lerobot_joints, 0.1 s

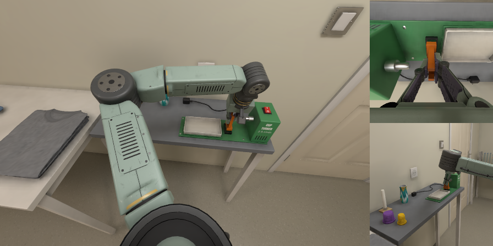R joints -24 106 84 116 93 85 101, 657 -272 83, 33 -8 -94, 25 97 0, 11. Torso joints 592. Base. Head -8 46. Camera 236 -11 523, 69 -10 -72, -14 -99 0
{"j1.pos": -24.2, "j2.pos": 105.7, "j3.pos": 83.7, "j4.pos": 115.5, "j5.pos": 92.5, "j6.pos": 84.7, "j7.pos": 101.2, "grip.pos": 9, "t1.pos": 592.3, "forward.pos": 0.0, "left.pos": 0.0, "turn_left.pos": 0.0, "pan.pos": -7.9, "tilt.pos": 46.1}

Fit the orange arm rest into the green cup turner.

{"j1.pos": -24.2, "j2.pos": 105.1, "j3.pos": 84.8, "j4.pos": 116.0, "j5.pos": 93.6, "j6.pos": 84.0, "j7.pos": 100.7, "grip.pos": 0, "t1.pos": 592.3, "forward.pos": -0.2, "left.pos": 0.1, "turn_left.pos": 0.0, "pan.pos": -7.9, "tilt.pos": 46.1}
